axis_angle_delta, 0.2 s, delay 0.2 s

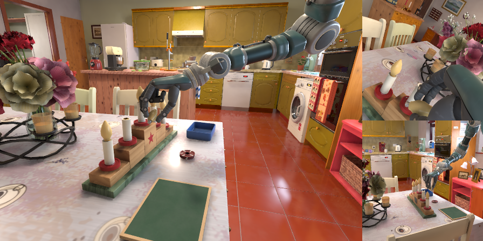R 450 -197 157, 35 25 -90, 90 17 40, 19, tips 16 29 125, 24 62 125, 6 63 125, -10 42 56, -22 42 51. Base. Camera 314 284 297, 12 -95 -30, -99 -13 2

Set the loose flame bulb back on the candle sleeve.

position: 1.7 0.4 3.7; rotation: -0.91 -0.29 0.29 18.2; gripper: 0.3; thumb: 0.1 1.2 -0.3; index: -0.1 -0.5 -0.2; middle: 0.0 -0.6 -0.2; ring: 0.0 0.0 0.0; little: 0.0 0.0 0.0
base: 0.0 0.0 0.0
